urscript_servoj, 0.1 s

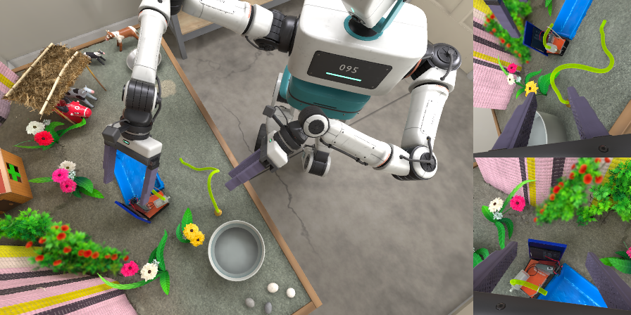R joints -30 120 26 90 -88 45 38, 616 -492 160, 67 -14 -73, -23 -97 -2, 110. L joints 80 -2 -72 94 -139 68 -7, 509 -229 147, 57 -60 -56, -74 -8 -67, 50. Torso joints 222. Camera 693 -171 782, -36 -10 -93, -27 96 1
servoj([-0.5273, 2.1023, 0.4463, 1.5746, -1.5390, 0.7788, 0.6631]) # right
rq_move(36) # right
servoj([1.3980, -0.0328, -1.2559, 1.6336, -2.4191, 1.1935, -0.1207]) # left
rq_move(155) # left
set_torso([0.222])

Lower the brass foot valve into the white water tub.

servoj([-0.6402, 2.1915, 0.4839, 1.4708, -1.4509, 0.7809, 0.6574]) # right
servoj([1.3779, -0.0756, -1.2872, 1.5432, -2.4512, 1.1264, -0.1480]) # left
